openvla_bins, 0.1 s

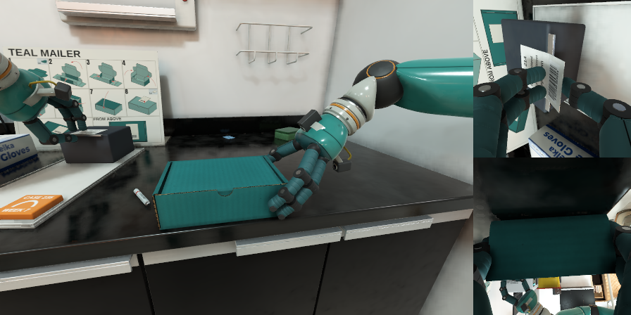R 54 45 324, -73 68 11, 18 34 -93, 111, tips 0 -67 147, 12 60 149, -12 64 148. L -366 -59 423, -1 42 91, 2 91 -42, 12, tips 0 15 145, 12 -15 146, -12 -13 147. Base. Head -3 20. Camera 182, 0 -94 -34

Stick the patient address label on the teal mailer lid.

128 128 128 128 128 128 196 128 128 128 128 128 128 128 128 128 128 128 127 128 128 128 9 128 127 128 128 129 128 128 129 128 128 128 128 128 128
